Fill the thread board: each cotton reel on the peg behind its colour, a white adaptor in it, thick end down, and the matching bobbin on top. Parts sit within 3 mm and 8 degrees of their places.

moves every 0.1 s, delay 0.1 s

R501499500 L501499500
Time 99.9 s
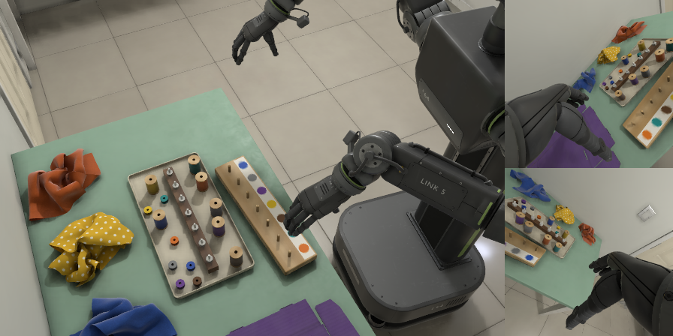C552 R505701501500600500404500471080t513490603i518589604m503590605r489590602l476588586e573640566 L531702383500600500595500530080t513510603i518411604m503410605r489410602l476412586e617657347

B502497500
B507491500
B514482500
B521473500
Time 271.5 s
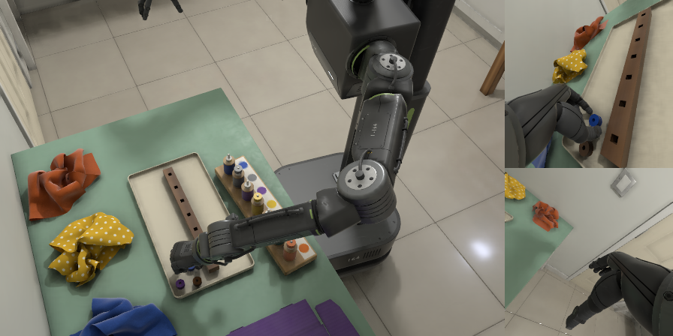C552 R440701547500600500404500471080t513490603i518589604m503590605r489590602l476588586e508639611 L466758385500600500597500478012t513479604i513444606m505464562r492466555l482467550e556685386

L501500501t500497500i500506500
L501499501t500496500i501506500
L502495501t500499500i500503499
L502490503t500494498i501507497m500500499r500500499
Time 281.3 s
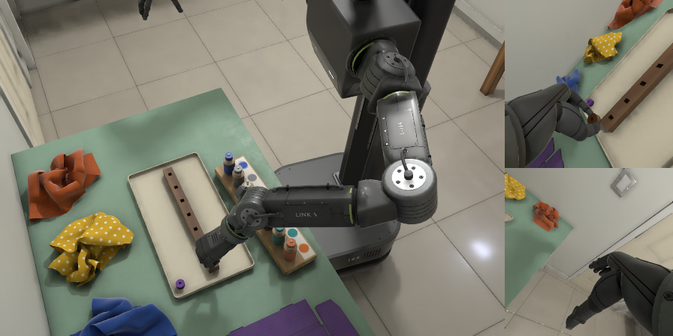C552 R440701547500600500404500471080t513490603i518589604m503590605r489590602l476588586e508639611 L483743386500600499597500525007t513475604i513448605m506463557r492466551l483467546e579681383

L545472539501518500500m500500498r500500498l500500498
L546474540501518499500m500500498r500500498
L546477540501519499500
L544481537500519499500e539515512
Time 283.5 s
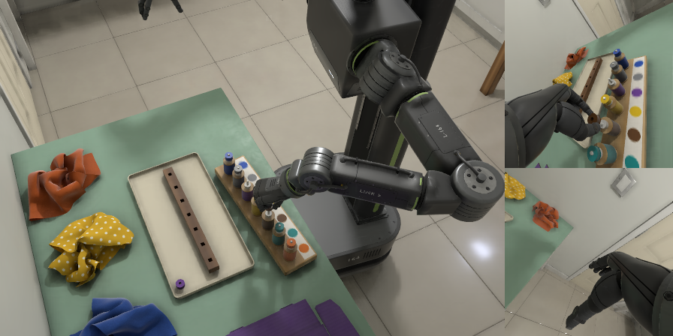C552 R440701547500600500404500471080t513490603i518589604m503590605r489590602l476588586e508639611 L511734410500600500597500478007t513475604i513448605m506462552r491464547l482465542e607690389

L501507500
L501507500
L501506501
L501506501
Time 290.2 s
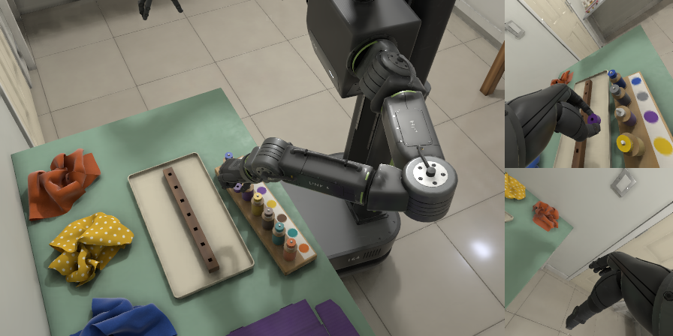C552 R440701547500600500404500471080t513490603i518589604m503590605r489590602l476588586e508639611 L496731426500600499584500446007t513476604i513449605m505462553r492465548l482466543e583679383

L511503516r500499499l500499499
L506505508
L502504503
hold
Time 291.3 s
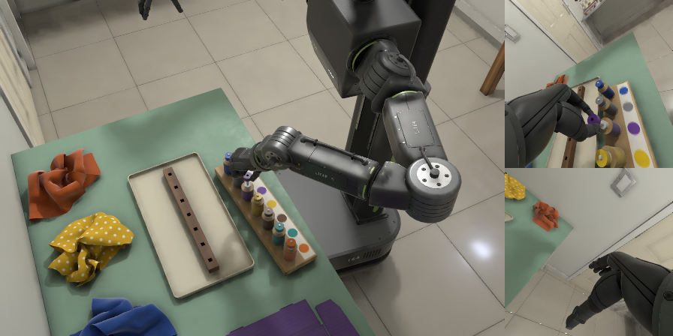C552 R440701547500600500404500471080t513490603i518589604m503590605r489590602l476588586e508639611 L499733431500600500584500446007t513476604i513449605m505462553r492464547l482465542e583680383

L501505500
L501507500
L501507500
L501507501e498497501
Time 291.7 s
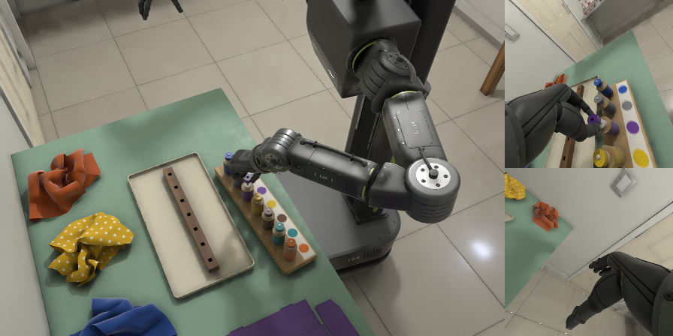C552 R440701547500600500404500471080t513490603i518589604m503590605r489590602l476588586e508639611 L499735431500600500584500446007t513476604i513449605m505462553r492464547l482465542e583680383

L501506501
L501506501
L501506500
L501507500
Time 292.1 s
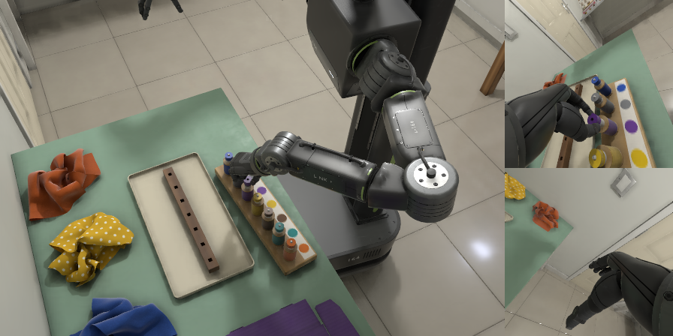C552 R440701547500600500404500471080t513490603i518589604m503590605r489590602l476588586e508639611 L499738431500600500584500446007t513476604i513449605m505462553r492464547l482465542e583680383

L501505500
L501503500
hold
hold
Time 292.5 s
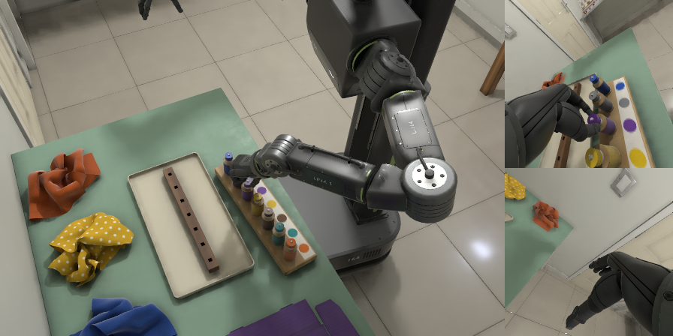C552 R440701547500600500404500471080t513490603i518589604m503590605r489590602l476588586e508639611 L499739431500600500584500446007t513476604i513449605m505462553r492464547l482465542e582680383

hold
L500500501500499500500t501492498i501507498
L500500501500498500500t499500500i500501500
L500500501500497500500t500501500i500499500
L501500500500497500500t500502500i500498500
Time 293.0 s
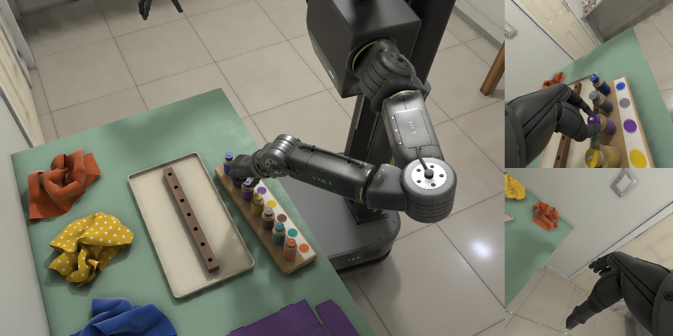C552 R440701547500600500404500471080t513490603i518589604m503590605r489590602l476588586e508639611 L499739431500600500585500448010t513477604i513448605m505462553r492464547l482465542e582680383

L501499500500497500500t501502500i500498500
L501498500500497501500t501502500i500497500
L501493501500497501500t500508500i500491500m500501503r500502502l500502502
L501488499t500513500i500485500m500502504r500503503l500502504
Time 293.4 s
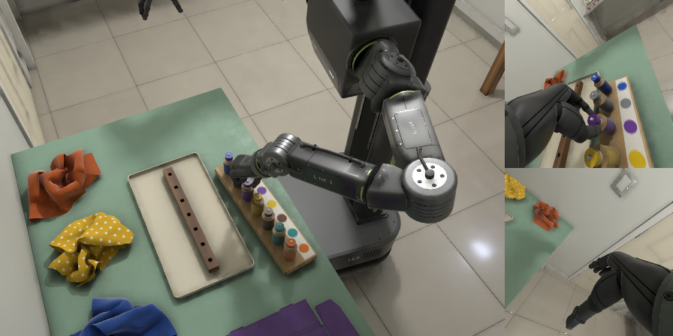C552 R440701547500600500404500471080t513490603i518589604m503590605r489590602l476588586e508639611 L499739431500600500587500451014t513480604i513444605m505462553r492464547l482465543e583680383

L503481493500500500500i500486500m500502506r500502505
L505475486m500501506l501501505
L509469475500502500500m500499505r500500503
L511466466l501500503
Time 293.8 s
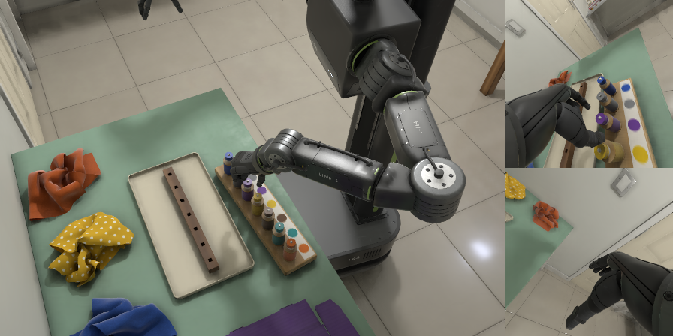C552 R440701547500600500404500471080t513490603i518589604m503590605r489590602l476588586e508639611 L500731427500600500587500451031t513491604i513430605m505464560r492466552l482467548e588681384

L514464460500502500500m500499502r500500502
L514464457500502499500l500500501
L515465455500502499500r500500502l500500501
L515467455499502499500
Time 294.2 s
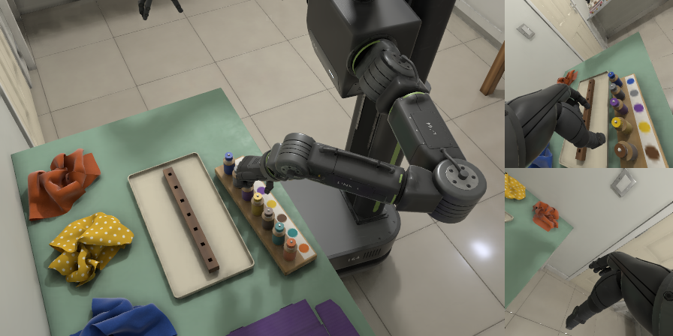C552 R440701547500600500404500471080t513490603i518589604m503590605r489590602l476588586e508639611 L505719412500600500586500449033t513492604i513430605m505463562r492466554l482467550e596684385

L514471457499502500500
L513476462499502500500
L510486469500502500500
L508495476
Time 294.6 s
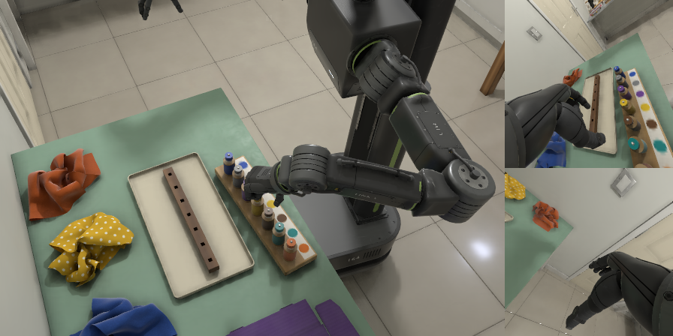C552 R440701547500600500404500471080t513490603i518589604m503590605r489590602l476588586e508639611 L509710399499600500585501447033t513492604i513430605m505463562r492466555l482467550e599685386

L505502486
L503504494
hold
hold
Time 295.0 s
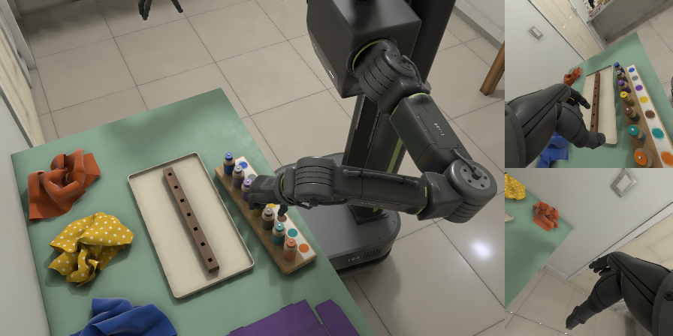C552 R440701547500600500404500471080t513490603i518589604m503590605r489590602l476588586e508639611 L510712395500600500584500446033t513492604i513430605m505463562r492466555l482467550e600685387

hold
hold
hold
hold
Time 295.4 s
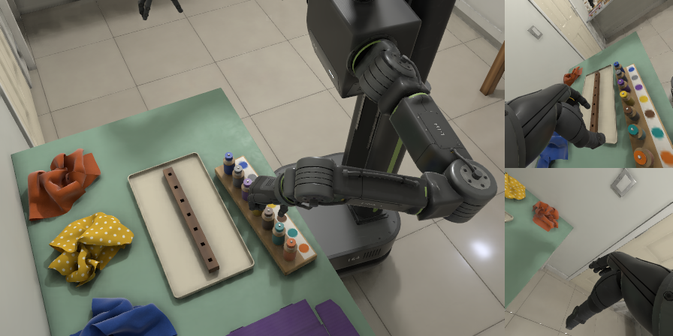C552 R440701547500600500404500471080t513490603i518589604m503590605r489590602l476588586e508639611 L510712395500600500584500446033t513492604i513430605m505463562r492466555l482467550e600685387

hold
hold
hold
hold
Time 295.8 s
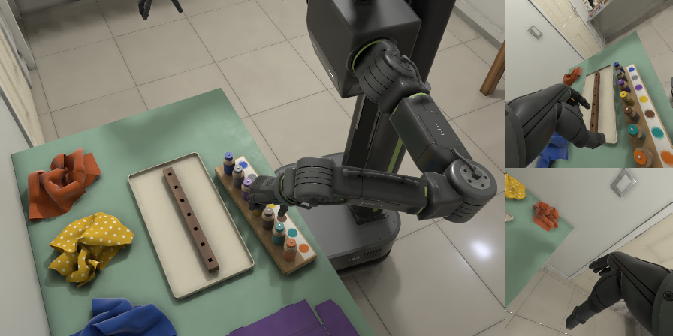C552 R440701547500600500404500471080t513490603i518589604m503590605r489590602l476588586e508639611 L510712395500600500584500446033t513492604i513430605m505463562r492466555l482467550e600685387

done
